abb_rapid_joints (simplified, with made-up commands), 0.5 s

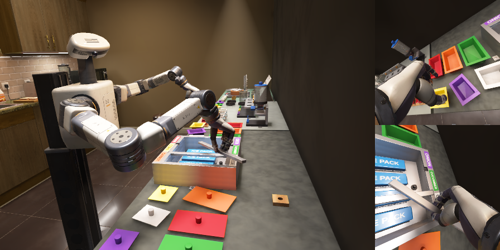R joints 74 46 -63 96 73 -78 13, 600 -201 925, -10 -8 -99, 84 52 -13, 15, tips 15 32 124, 23 61 125, 5 61 125, -10 43 56, -22 42 51. L joints 82 77 -66 116 73 -76 38, 520 360 992, 0 0 -100, -100 0 0, 38, tips 15 -11 125, 15 -83 126, 6 -43 74, -10 -40 66, -22 -39 60. Torso joints 603. Base. Camera 498 -1086 1282, -2 96 -27, 100 0 -6
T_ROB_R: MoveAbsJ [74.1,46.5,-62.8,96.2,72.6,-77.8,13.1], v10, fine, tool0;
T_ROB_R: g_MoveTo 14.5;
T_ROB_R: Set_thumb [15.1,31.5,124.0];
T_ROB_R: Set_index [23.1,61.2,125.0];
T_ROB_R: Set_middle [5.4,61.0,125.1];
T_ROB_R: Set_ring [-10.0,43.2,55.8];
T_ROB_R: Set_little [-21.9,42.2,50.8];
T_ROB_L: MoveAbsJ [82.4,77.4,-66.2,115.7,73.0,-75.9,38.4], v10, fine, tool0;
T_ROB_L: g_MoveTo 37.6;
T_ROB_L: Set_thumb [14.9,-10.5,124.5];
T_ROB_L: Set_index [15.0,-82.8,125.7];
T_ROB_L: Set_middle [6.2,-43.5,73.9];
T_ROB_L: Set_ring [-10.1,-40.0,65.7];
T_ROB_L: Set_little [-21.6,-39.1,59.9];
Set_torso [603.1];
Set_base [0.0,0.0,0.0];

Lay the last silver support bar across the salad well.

T_ROB_R: MoveAbsJ [76.7,35.2,-65.7,94.6,77.6,-80.7,1.2], v200, fine, tool0;
T_ROB_R: g_MoveTo 0.0;
T_ROB_R: Set_thumb [17.2,53.9,115.8];
T_ROB_R: Set_index [21.7,50.6,121.3];
T_ROB_R: Set_middle [5.7,51.1,120.7];
T_ROB_R: Set_ring [-10.1,43.5,55.6];
T_ROB_R: Set_little [-21.4,41.8,51.2];
T_ROB_L: MoveAbsJ [82.4,77.4,-66.1,115.7,73.0,-75.9,38.4], v10, fine, tool0;
T_ROB_L: g_MoveTo 37.4;
T_ROB_L: Set_thumb [14.8,-10.6,124.5];
T_ROB_L: Set_index [15.0,-82.6,125.7];
T_ROB_L: Set_middle [6.2,-43.5,74.0];
T_ROB_L: Set_ring [-10.1,-40.1,65.8];
T_ROB_L: Set_little [-21.0,-39.1,59.1];
Set_base [0.0,0.2,0.0];
